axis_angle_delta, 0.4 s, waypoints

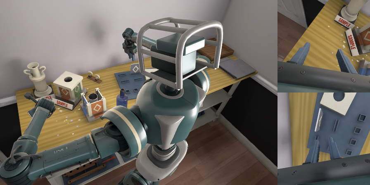R 585 -346 200, 1 -24 -97, -100 -4 0, 23. L 534 354 181, 65 5 -76, 8 -100 0, 70. Base. Camera -214 457 968, 47 -54 -70, -70 -71 9

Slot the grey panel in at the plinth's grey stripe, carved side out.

right position: 1.4 -5.5 -3.7; rotation: 0.14 -0.04 -0.99 24.2
left position: 0.0 0.0 0.0
base: 0.0 0.0 0.0
